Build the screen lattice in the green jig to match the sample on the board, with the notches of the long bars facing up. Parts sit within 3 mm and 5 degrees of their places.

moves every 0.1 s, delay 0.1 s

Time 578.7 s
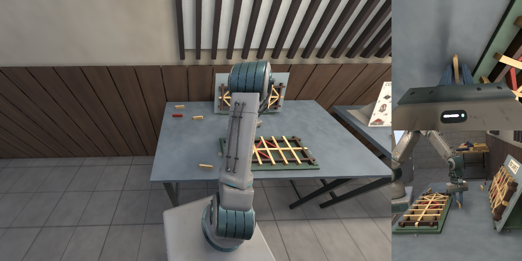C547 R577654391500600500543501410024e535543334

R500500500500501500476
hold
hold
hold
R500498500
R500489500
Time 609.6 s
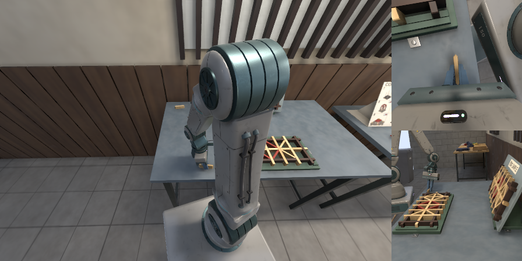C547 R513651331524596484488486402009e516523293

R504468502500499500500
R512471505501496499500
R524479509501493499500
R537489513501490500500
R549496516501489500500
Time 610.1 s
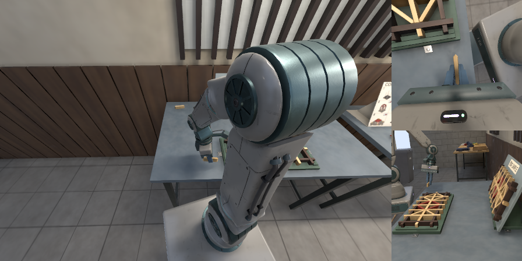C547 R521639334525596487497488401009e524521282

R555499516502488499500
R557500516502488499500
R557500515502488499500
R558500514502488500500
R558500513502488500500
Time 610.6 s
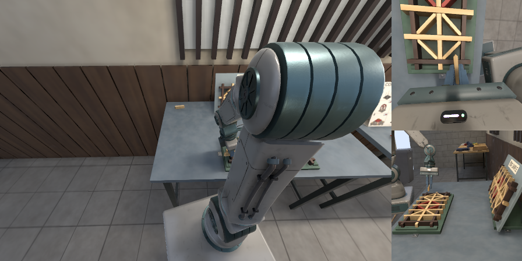C547 R549639342526596495517491402009e527521282

R558500511502489500500
R558500510502489499500
R558500509502488500500
R558500508502488500500
R558500506502489500500
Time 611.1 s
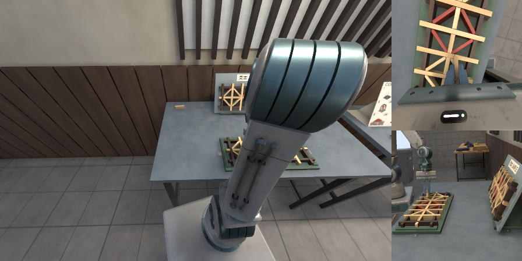C547 R578639347525597504536494407009e530522290

R558500504502489500500
R558500503502488500500
R558500502502488500500
R558500500501488500500
R558500498501488501500
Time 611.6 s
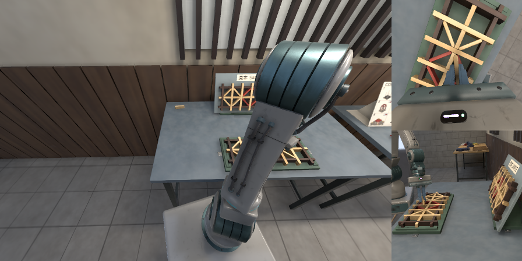C547 R607639348523597511553497416009e541526300

R558500498501488501500
R554500497502489501500
R546500497502489501500
R535501497502490500500
R523504498501492500500
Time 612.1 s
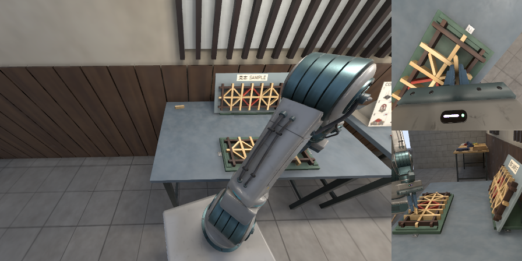C547 R631639347519597518569500427009e557531304

R511505499501495500500
R505503500500497500500
hold
R500500500
hold
hold
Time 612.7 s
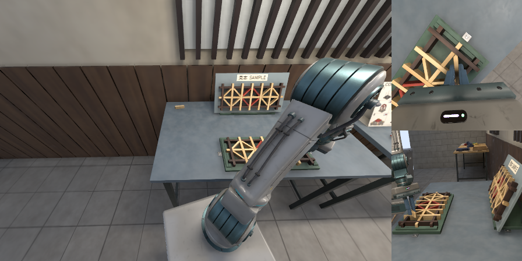C547 R635640347518596519572500431009e561533304

hold
R500505500
R500509500
R499510500
R499507500
R500506500
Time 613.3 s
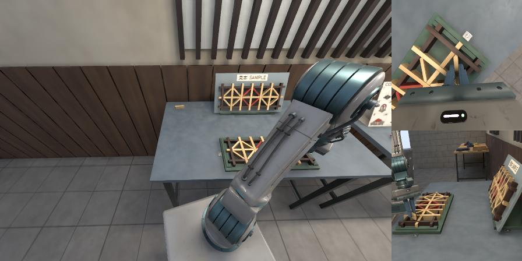C547 R634644347518596519572500431009e562533305

R500506500
R500504500
R500502499
hold
hold
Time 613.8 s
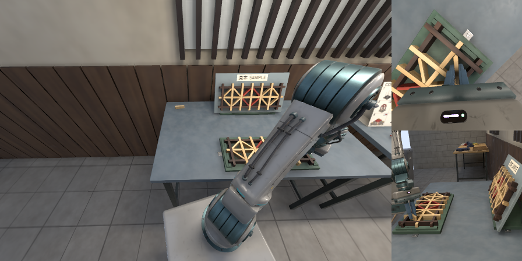C547 R635645347518596519572501431009e563534305

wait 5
R500505499
R500511499
R500513499
R500510499500500500510
R500505499500500500508
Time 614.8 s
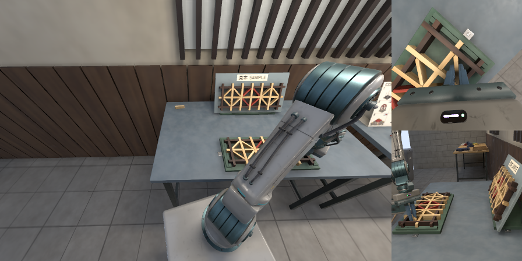C547 R635649347518596519572501431009e565535306

hold
hold
R499498500
R499489500
R498479501
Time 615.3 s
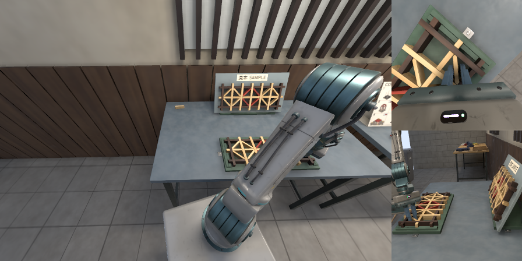C547 R634648346518596519572501431017e564535306

R493473504500501501500
R485475509500503502500
R472483518500504502500
R460493526499505502507
R452499530499505503500
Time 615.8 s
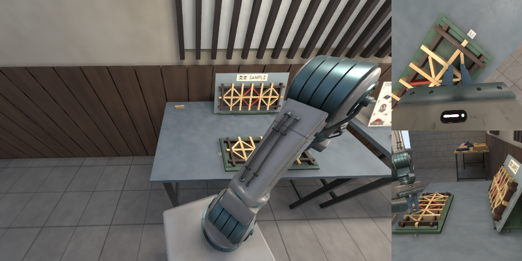C547 R627639351517597519569502428017e554531305

R450501532500505503500
R449500532500505503500
R449500532500505503500
R449500533500505503500
R449500532500505503500
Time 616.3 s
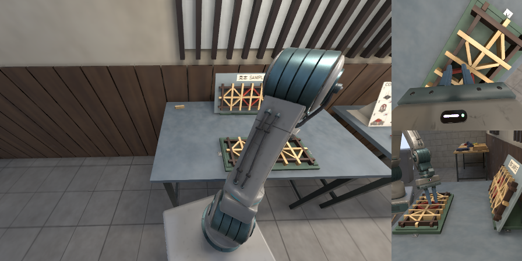C547 R602639367513598517562505422024e543529308

R449500533500505503500
R449500533500505503500
R449501532500505503500
R449500532501505503500
R449500533501505503500
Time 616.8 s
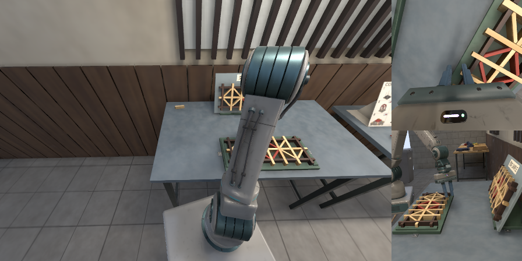C547 R576639383510598515555507417024e533530314

R449500533501505503500
R449500533501505503500
R449500532501505503500
R449500532500505503500
R449500533501505503500
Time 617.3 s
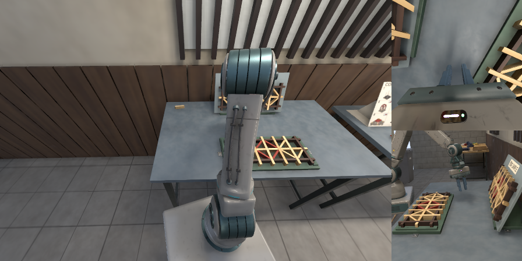C547 R548639401506599516546511412024e523534321

R449500533501505503500
R449500532501505503500
R449500533501504503500
R449500533501505503500
R449500533501505503500
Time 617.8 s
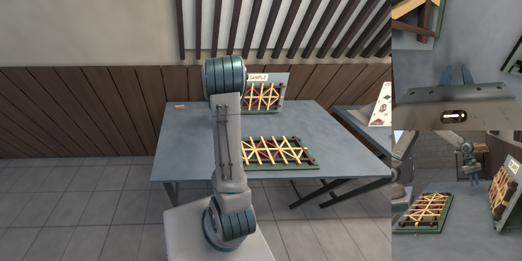C547 R522639417503599516537514408024e513541330

R449500532501505503500
R449500532502505503500
R449500532502505503500
R449500533502505503500
R449500533501505503500
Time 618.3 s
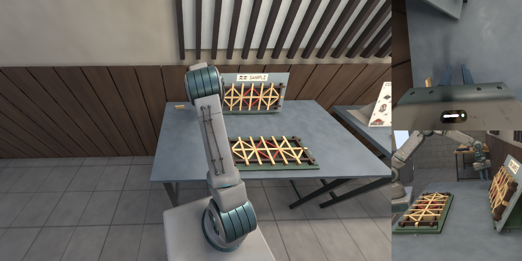C547 R497639433500598518528517406024e502553340

R449500533501505503500
R451501532502505503500
R456502528502505503500
R463504524502505503500
R474506517502504502500
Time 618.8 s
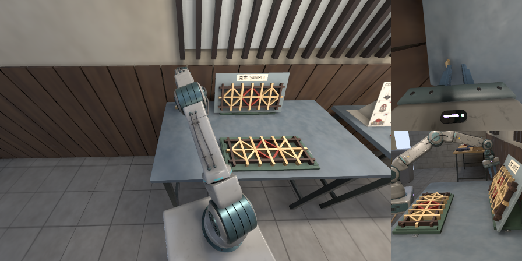C547 R475639447497598519520519404024e494572351

R484507511501503502500
R492504505
R498502502
hold
hold
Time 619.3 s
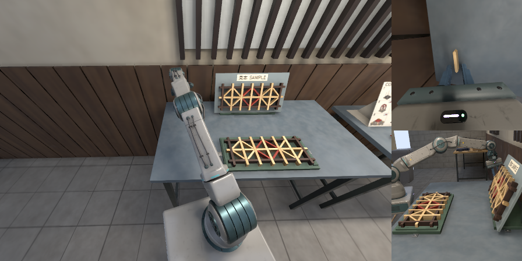C547 R469641450496598520516521403024e493578354

hold
hold
R500509502
R500519505
R499526506
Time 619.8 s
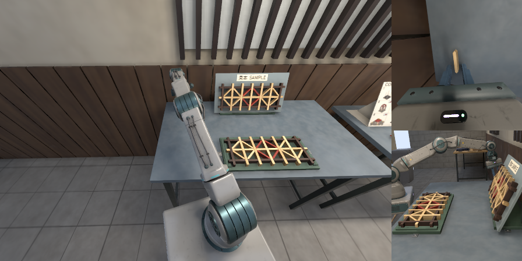C547 R469646452496598520516521403024e493580354

R499524506
R499518503
R500513502
R500506501
hold
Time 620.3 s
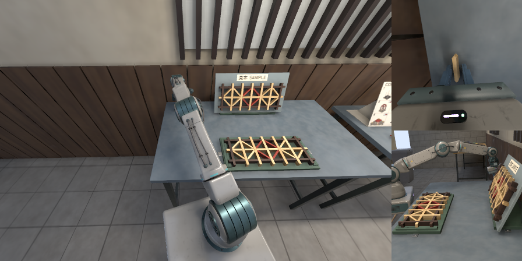C547 R469653453496598520516521403024e493585357

hold
R500500500501500500476
hold
R500500500500500500500
hold
